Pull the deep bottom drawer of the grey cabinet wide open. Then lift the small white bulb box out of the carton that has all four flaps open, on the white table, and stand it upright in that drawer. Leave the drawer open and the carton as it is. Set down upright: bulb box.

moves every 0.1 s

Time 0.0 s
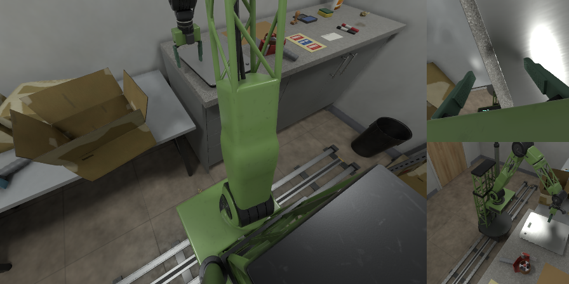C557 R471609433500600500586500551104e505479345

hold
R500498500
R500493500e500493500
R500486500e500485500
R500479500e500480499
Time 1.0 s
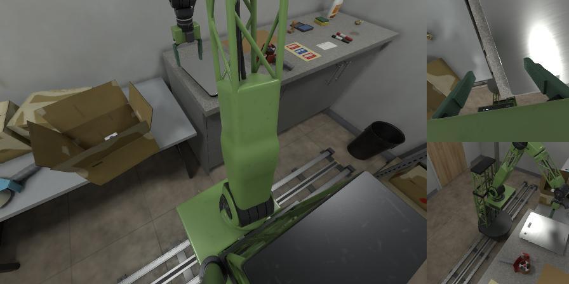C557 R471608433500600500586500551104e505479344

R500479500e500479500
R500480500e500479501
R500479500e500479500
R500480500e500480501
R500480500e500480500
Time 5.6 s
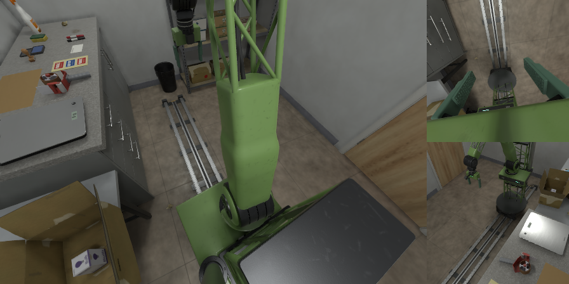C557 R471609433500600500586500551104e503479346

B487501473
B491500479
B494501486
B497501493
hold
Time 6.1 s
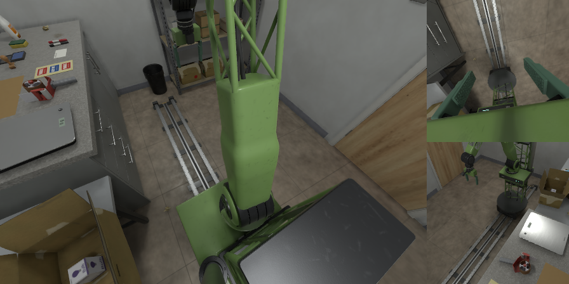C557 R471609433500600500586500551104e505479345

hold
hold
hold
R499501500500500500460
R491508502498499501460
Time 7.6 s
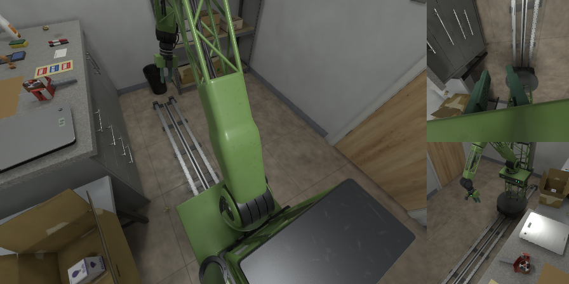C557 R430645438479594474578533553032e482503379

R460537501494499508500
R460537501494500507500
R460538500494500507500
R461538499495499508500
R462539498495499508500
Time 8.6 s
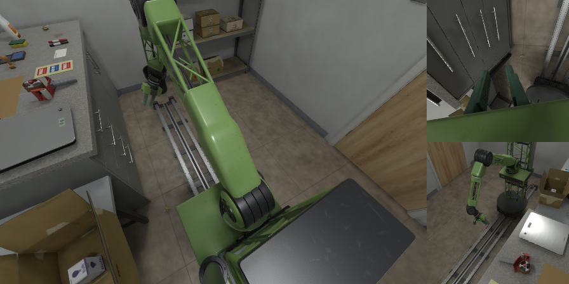C557 R389688436457578456566561544032e453543405

R466541494496501507500
R467542494496502507500
R468542492497502507500
R469542492497502507500
R469543491497502507500
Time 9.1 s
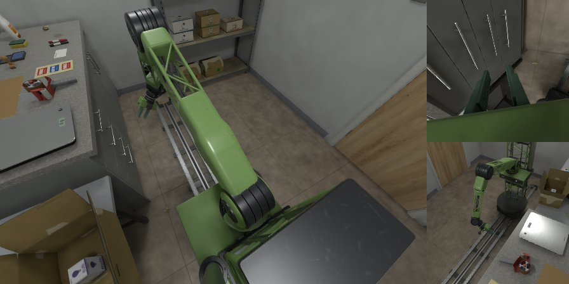C557 R371711431446569451558572537032e440567411

R470544491497503507500
R472544491498503506500
R474545489498503506500
R474545488498503506500
R476546488499504506500
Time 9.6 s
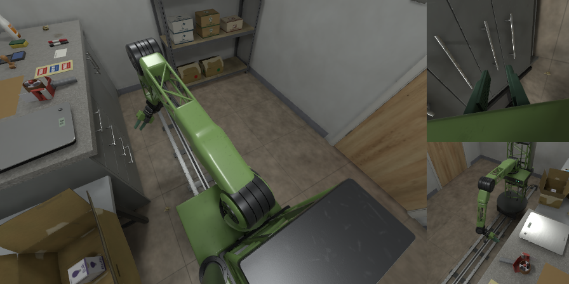C557 R356736425437560451552580531032e429592414

R477546488499504505500
R478547487499504505500
R480548487499504505500
R482548486499504505500
R483547486500505504500
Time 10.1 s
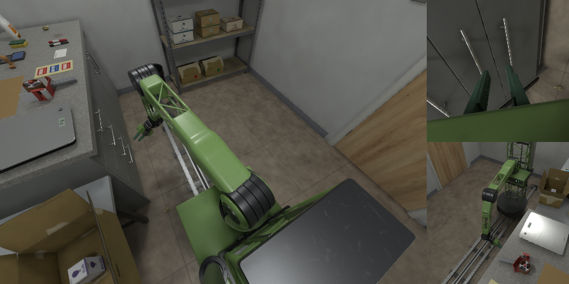C557 R345762418428553455546585526032e419619413

R487542487500504504500
R490534489500504503500
R493525492500503502500
R496516494
R498509498501501501500
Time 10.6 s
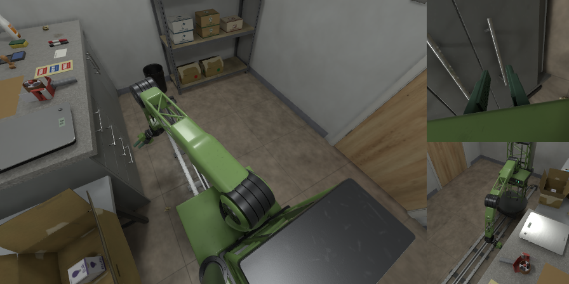C557 R340776413424550458544587524032e414635410

R499506498
hold
hold
hold
hold
R492505496
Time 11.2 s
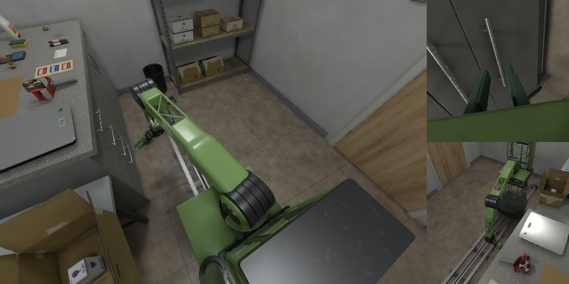C557 R340777413424550459544587524032e414637410

R483510491
R475515485
R471517483
R472518484
R477515488
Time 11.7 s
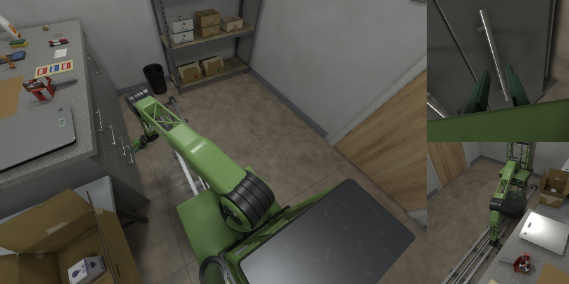C557 R328785405424550459544587524032e406646402

R484510492
R490507494
R494503497
R496503498
hold
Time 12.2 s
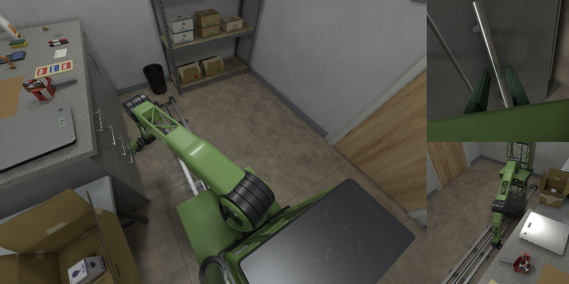C557 R322789402424550459544587524032e403650398

hold
hold
R500500500500500500468
hold
hold
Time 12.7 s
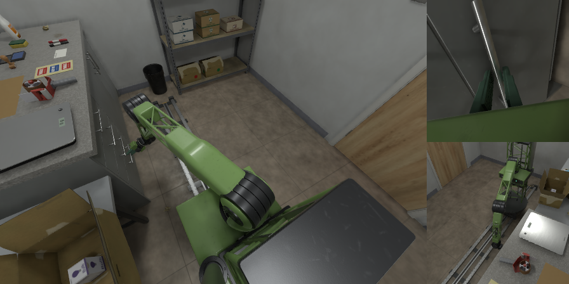C557 R322789402424550459544586524015e403650398

hold
hold
hold
R505497503
R513497507
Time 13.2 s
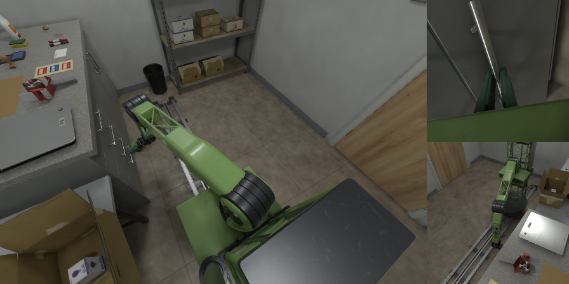C557 R323790403424550459544586524012e403651398

R525497513
R536497518
R544497522
R546497524
R547497525
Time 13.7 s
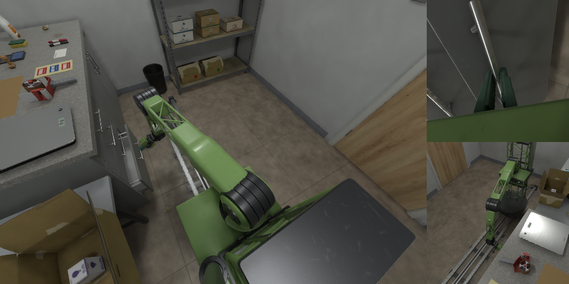C557 R342790413424550459544586524012e414648409

R546497525
R546497525
R547497525
R547497525
R547497525
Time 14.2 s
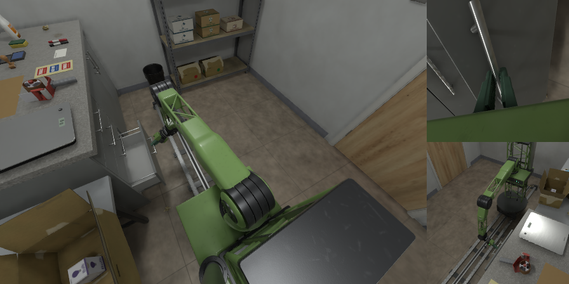C557 R367790426424550459544586524012e432647423

R546497525
R547497525
R547497525
R547497525
R546497525
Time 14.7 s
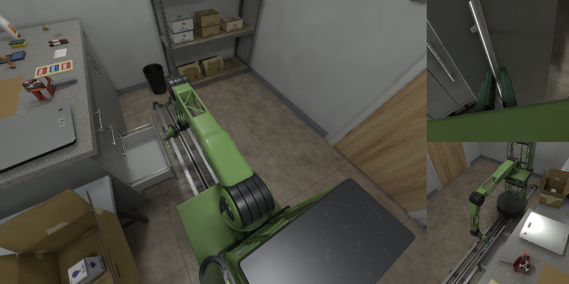C557 R392790439424550458544586524012e452647435

R546497525
R546497525
R545497525
R542497523
R536497521
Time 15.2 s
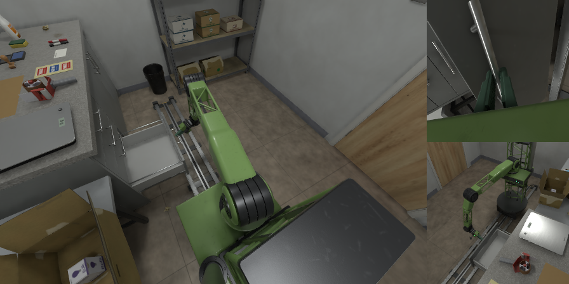C557 R415790452425550458544586524012e473648444

R528497516
R520497512
R512497508
hold
hold
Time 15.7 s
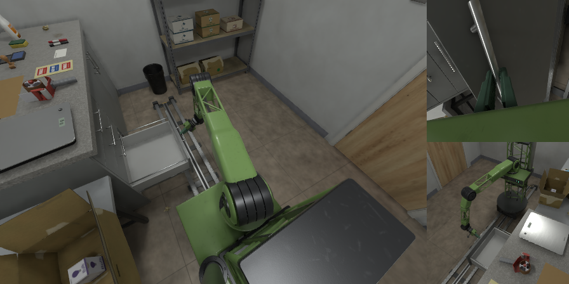C557 R423790456424550458544586524012e481648447

hold
R500500500500500500500
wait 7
R500500500500500500520
hold
hold
hold
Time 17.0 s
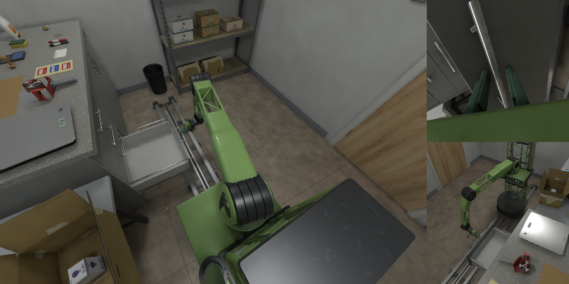C557 R423790456424550458544586524032e481648447

R501498501
R509492506500501501500
R517485511
R523475513501500499500
R522466511501498498500
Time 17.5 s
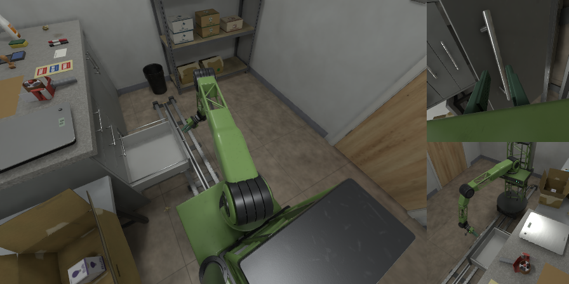C557 R431781461424551459545586524032e487642448

R510457506501495496500
R496453498500493495500
R490449494501493494500
R492450492501493494500
R492449491502493494500
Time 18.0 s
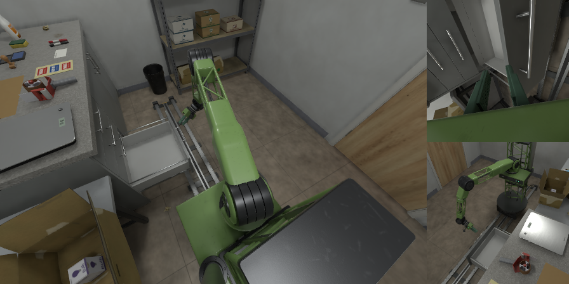C557 R429755459435559452549581532032e483615446

R493450490502493494500
R493450488502494494500
R495451488502494495500
R495450487502494495500
R496450485502494494500
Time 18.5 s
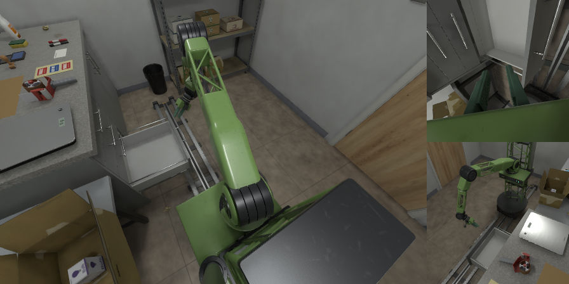C557 R426728452447567449554574541032e477585437

R497451483503494494500
R498452483504494494500
R499452482504494494500
R500451481503494494500
R501453480504494494500
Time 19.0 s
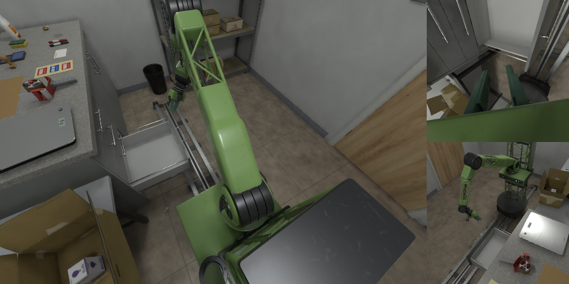C557 R425704444459576449556565551032e473555422

R502454478504494494500
R504453477504495495500
R504454477505495495500
R505455476505495495500
R506455475505495495500
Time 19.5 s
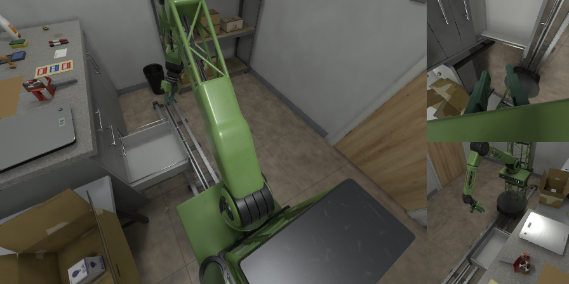C557 R428676430473584454557553563032e472529403

R507456474505495495500
R508456473506495495500
R510458473506495495500
R511458472506495495500
R512460471507496495500
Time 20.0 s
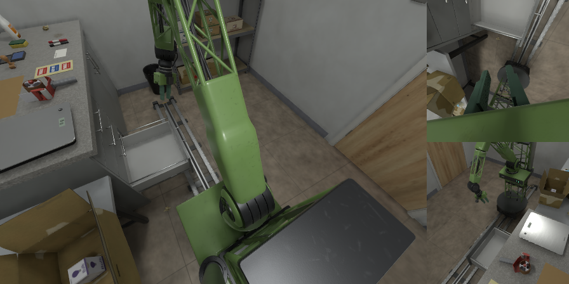C557 R433653415484591463555540574032e476505379

R513460469507496495500
R514461469507496496500
R515462469507495496500
R517463468507495496500
R517464468508496497500
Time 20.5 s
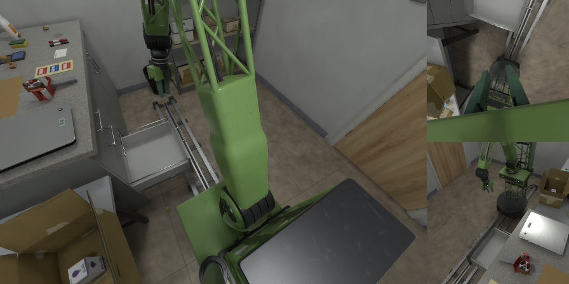C557 R442632398493597476551524583032e485485351

R519466467508496497500
R520467466508496497500
R522469466509496497500
R523470466509496498500
R522473467508496498500
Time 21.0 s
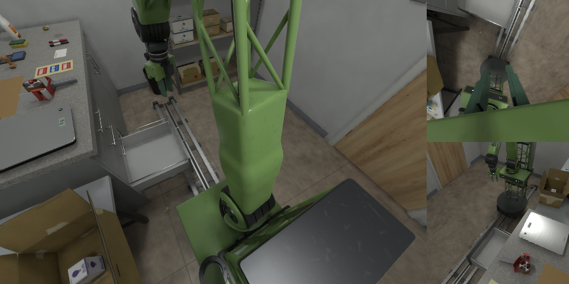C557 R452616381498600491546509588032e501471320

R520478471507497498500
R515484478506498499500
R511490486504498499500
R505496494
hold
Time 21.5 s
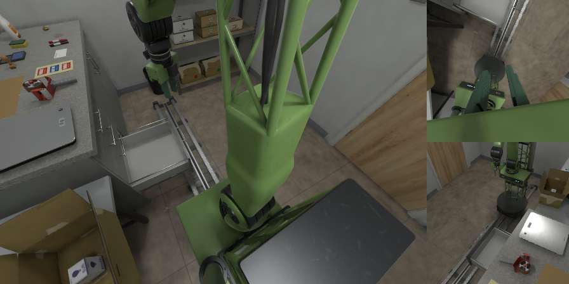C557 R460608371500600500542500591032e512467303

hold
hold
hold
R500500500 B500500505
B500500514
B500500523
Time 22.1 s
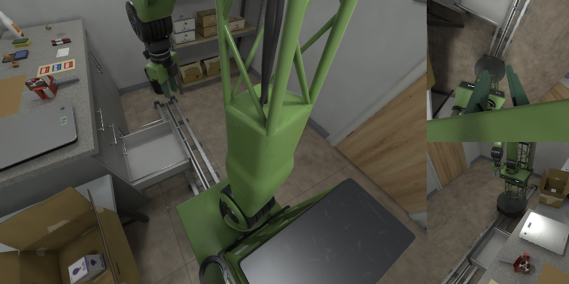C557 R460608371500600500542500591032e511467303

B500500532
B500500540
B500500548
B500500555
B500500561
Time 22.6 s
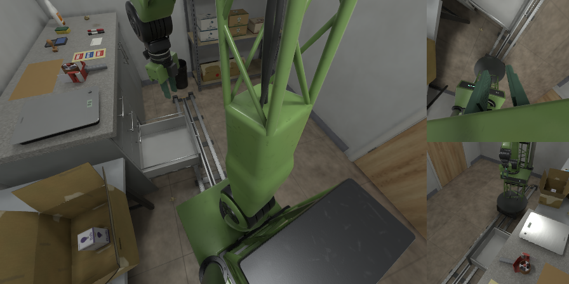C557 R460608371501600500542500591032e511467303

B500500567
B500500572
B500500575
B500500578
B500500581
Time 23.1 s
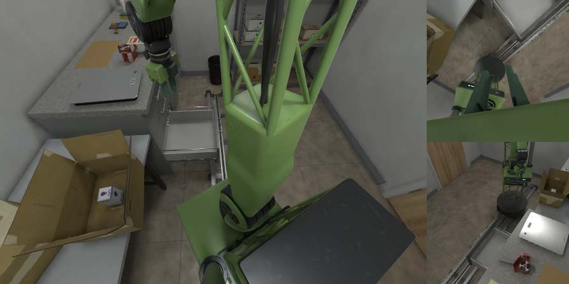C557 R460608371501600500542500591032e511467303

B500500582
B500500581
B500500580
R500500500500500501500 B500500578
B500500574
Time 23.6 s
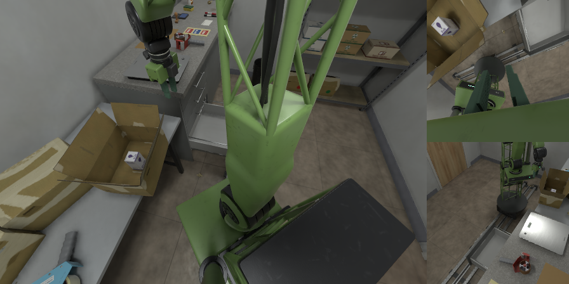C557 R460608371500600500542500591032e512467303

B500500570
B500500565
B500500559
B500500552
B500500545
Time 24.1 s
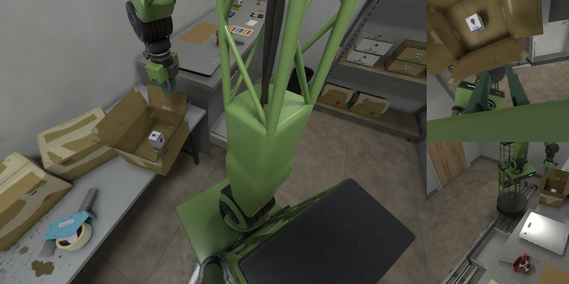C557 R460608371500600500542500591032e512467303

B500500538
B500500529
B500500520
B500500511
hold
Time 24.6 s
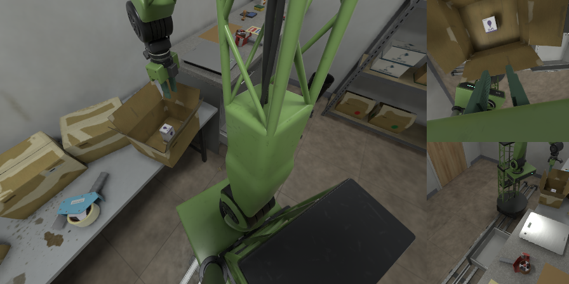C557 R460608371500600500542500591032e512467303

hold
hold
hold
R494508502500500500540
R487517505500500500540
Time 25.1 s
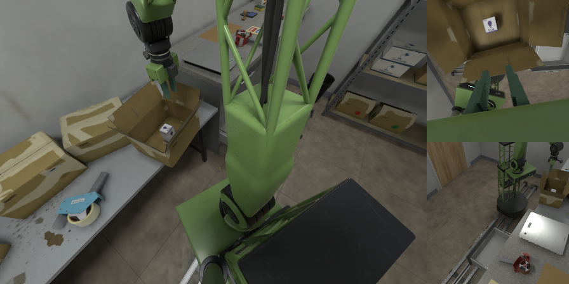C557 R459609371500600500542500591034e510467305

R479528508500501500540
R476534509500501500540
R474539509
R476542509
R480545507
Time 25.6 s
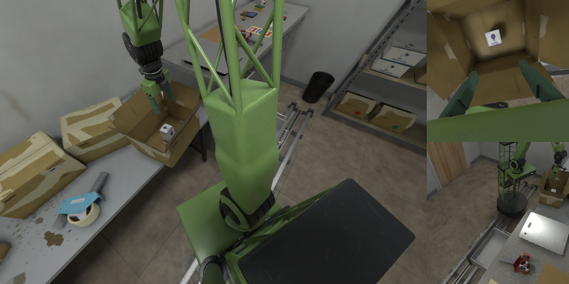C557 R446628376500600500543500590085e492473323

R484547506500501501500
R488547504
R492546503
R496540502
R499531501
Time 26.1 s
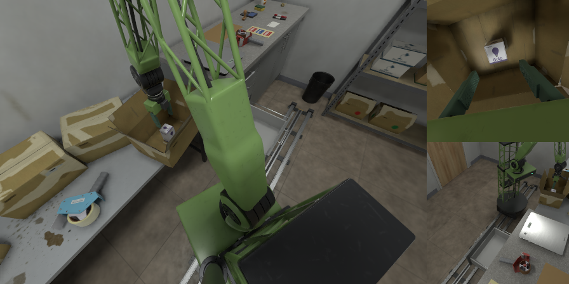C557 R441653378500600500544500590085e474485341

R500521500
R499514500
R500508500
R500504499
R500502500
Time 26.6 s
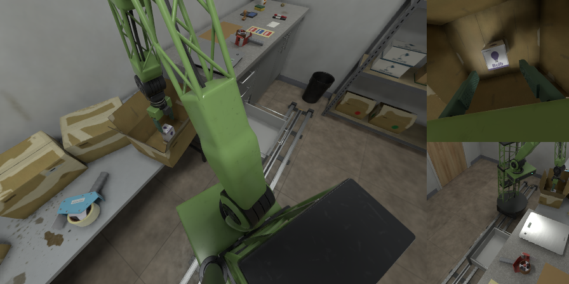C557 R440660378500600500544500590085e468489347

R500501500
hold
hold
R497511501
R494523503
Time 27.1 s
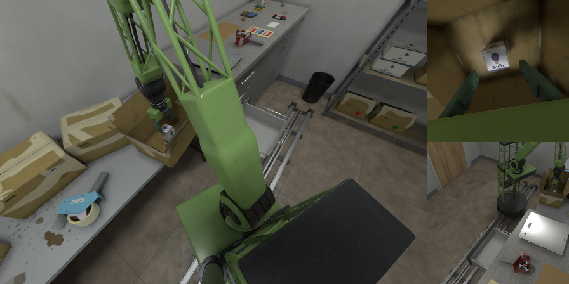C557 R439664378499600500544500590085e467491349

R493532504
R494532503500499500500
R496526502
R498517501
R500509500
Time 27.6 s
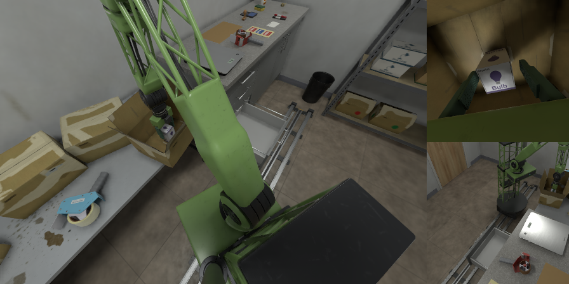C557 R437677379500600500543500590085e456501359

R499506500
hold
hold
hold
R500500500500500500465
hold
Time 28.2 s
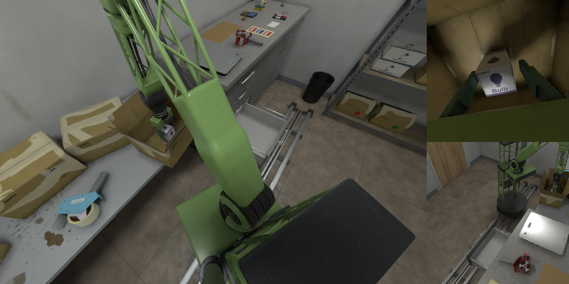C557 R437678379500600500543500590084e455502360

hold
hold
hold
R500500500500500500494
hold
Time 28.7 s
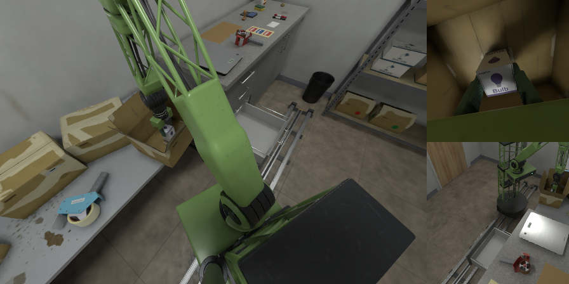C557 R437678379500600500543500590053e455502360

hold
R500495500
R500484500
R500471500
R500460500
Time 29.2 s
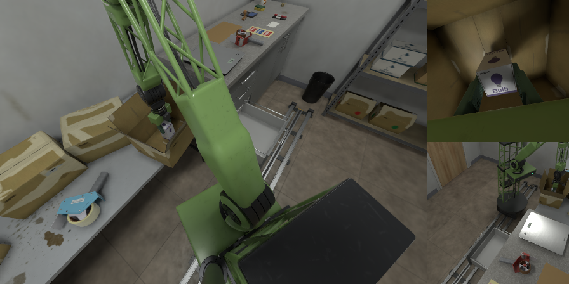C557 R437672379500600500543500590052e459497355

R501453500
R501449500
R500448500
R500449500
R500449500
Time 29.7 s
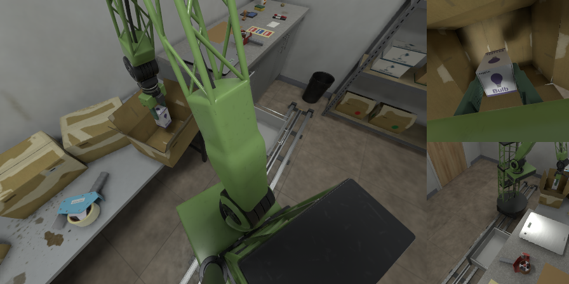C557 R437642379500600500543500590052e478482336

R500449500
R500449500
R500449500
R500451500
R500455500
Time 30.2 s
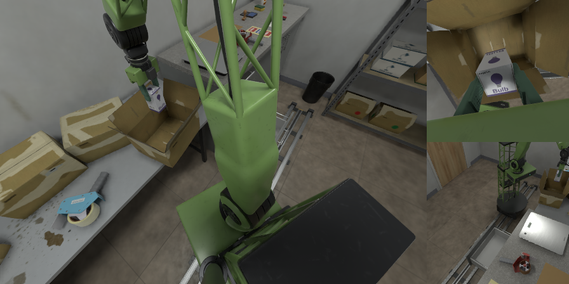C557 R437614379499600500543500590052e494472319

R499463500
R499474500
R500485500
hold
hold
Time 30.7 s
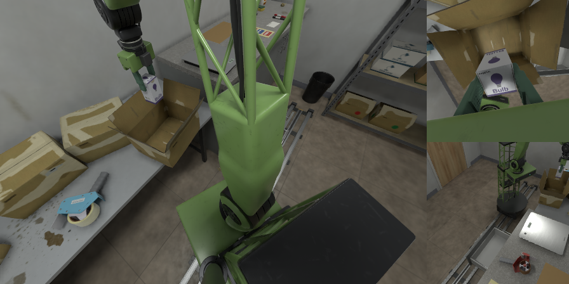C557 R437604379500600500543500590052e500470312

hold
R500500500
B500500498
B500500491
B500500482
